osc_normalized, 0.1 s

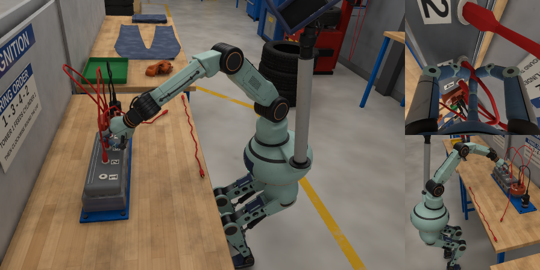R 674 156 157, 63 -30 -72, 65 -31 69, 12, tips 0 -13 130, 11 8 134, -13 9 133. Base. Camera 514 1176 834, -17 -82 -54, -98 16 6

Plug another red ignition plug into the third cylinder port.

[-0.001, 0.000, -0.025, 0.000, 0.000, 0.000, 1.00, 0.000, 0.000, 0.000, 0.000, 0.000, 0.000, 0.000, 0.000, 0.000, 0.000, 0.000, 0.000]
